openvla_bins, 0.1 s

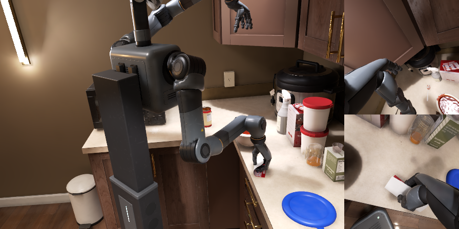R 386 230 1280, -37 75 55, 87 48 -8, 0, tips 21 51 119, 25 65 125, 6 66 124, -14 66 121. L 345 -425 1341, 10 92 38, -71 34 -62, 96, tips 17 13 122, 29 -106 123, 6 -107 125, -18 -107 121. Camera 1675, -10 -92 -38

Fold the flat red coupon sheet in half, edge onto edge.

130 128 129 129 142 131 0 128 128 128 128 128 128 128 127 128 128 128 128 128 128 128 128 128 128 255 128 128 128 128 128 128 128 128 128 128 128 128
